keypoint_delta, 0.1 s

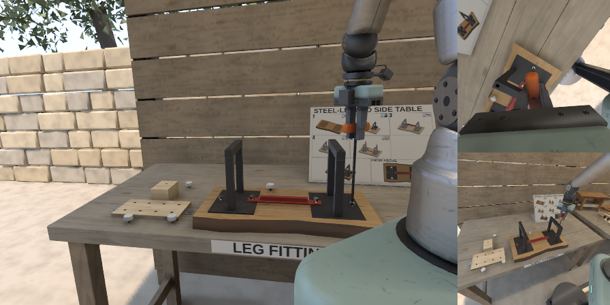R 316 129 719, 1 100 0, 39 0 -92, 19. Camera 355, -1 22 98, 100 4 0

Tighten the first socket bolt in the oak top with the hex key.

R500500501518500492483500505
